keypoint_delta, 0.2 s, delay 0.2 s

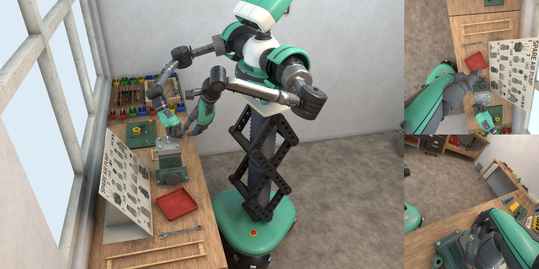R -154 864 1266, 1 100 -2, 65 -2 -76, 11, tips 17 29 106, 19 65 108, 6 44 73, -10 41 64, -21 39 57. L -79 606 1013, -64 42 65, -24 -91 35, 10, tips 69 -88 87, 29 -109 120, 5 -116 127, -18 -110 121, -41 -93 104. Base. Camera 1057, -2 56 83, 100 4 0

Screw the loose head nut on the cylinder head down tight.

R501502497501499499496500506t500500500i499500500m500500500r500500502l500500504 L501501498501503499499495502t499501500i500500500m500500500r500500500l500500500 B500501501
